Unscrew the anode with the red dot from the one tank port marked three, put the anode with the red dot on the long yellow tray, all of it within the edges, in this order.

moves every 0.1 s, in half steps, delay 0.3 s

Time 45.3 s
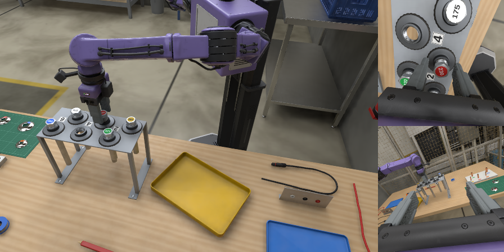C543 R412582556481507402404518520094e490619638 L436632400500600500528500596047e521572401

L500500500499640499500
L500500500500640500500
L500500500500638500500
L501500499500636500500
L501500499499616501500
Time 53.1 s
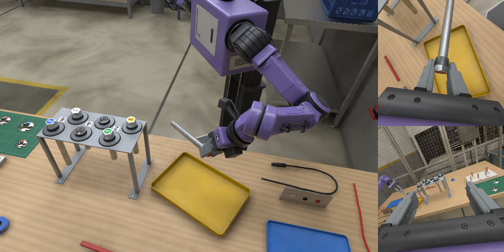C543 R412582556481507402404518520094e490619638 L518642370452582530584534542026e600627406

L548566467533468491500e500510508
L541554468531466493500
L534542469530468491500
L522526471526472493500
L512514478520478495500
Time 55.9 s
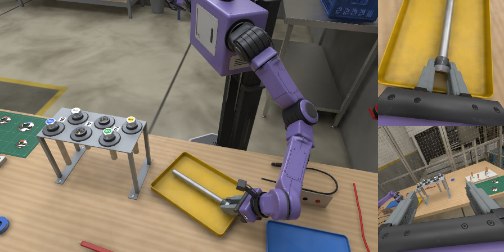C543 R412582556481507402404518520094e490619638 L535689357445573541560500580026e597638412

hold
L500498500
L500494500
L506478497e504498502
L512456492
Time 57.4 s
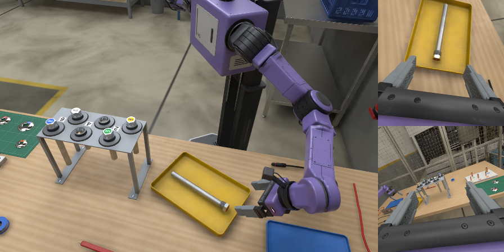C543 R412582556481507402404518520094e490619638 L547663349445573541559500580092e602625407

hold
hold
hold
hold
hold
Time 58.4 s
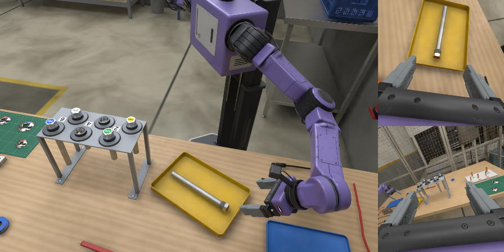C543 R412582556481507402404518520094e490619638 L549660347445573541560500580092e602622405

done
